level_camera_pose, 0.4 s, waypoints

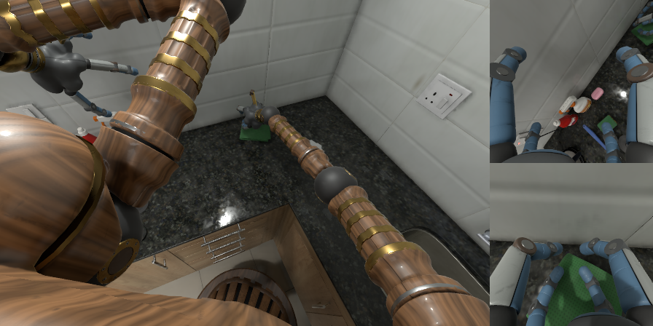R 16 735 848, -32 62 72, 83 55 -11, 50, tips 0 -35 179, 34 0 179, 0 34 179, -35 0 179. L -439 328 553, 2 66 75, 99 -9 5, 195, tips 0 110 179, 110 0 179, 0 -110 179, -110 0 179. Camera 1653, 0 81 58, 100 0 0
R504684462468562572583555489050t500500500i500500500m500500500r500500500 L390582388502566575599491505195t500500500i500500500m500500500r500500500

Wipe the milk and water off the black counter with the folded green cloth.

R507683454468562572583555489050i501500500m500501500 L391582388502566575599491505195
